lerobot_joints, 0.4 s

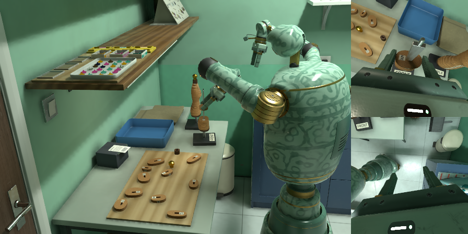R joints 117 70 -85 84 -121 130 -72, 481 -434 322, 11 23 -97, 70 -71 -9, 70. L joints 119 -3 -114 93 -143 115 92, 524 21 204, 57 43 -70, 60 -80 0, 67. Torso joints 317. Base. Camera -478 1397 843, 61 -70 -38, -77 -64 -5
{"right_j1.pos": 117.5, "right_j2.pos": 69.7, "right_j3.pos": -84.9, "right_j4.pos": 83.9, "right_j5.pos": -121.4, "right_j6.pos": 130.5, "right_j7.pos": -72.0, "right_grip.pos": 63, "left_j1.pos": 119.3, "left_j2.pos": -3.1, "left_j3.pos": -113.6, "left_j4.pos": 92.8, "left_j5.pos": -142.8, "left_j6.pos": 115.4, "left_j7.pos": 91.5, "left_grip.pos": 61, "t1.pos": 317.0, "forward.pos": 0.0, "left.pos": 0.0, "turn_left.pos": 0.0}

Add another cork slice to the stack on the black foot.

{"right_j1.pos": 117.3, "right_j2.pos": 69.7, "right_j3.pos": -84.8, "right_j4.pos": 84.0, "right_j5.pos": -121.3, "right_j6.pos": 130.3, "right_j7.pos": -71.9, "right_grip.pos": 63, "left_j1.pos": 112.4, "left_j2.pos": -4.6, "left_j3.pos": -116.9, "left_j4.pos": 91.6, "left_j5.pos": -146.9, "left_j6.pos": 113.0, "left_j7.pos": 96.5, "left_grip.pos": 73, "t1.pos": 317.7, "forward.pos": -0.1, "left.pos": -0.1, "turn_left.pos": 0.0}
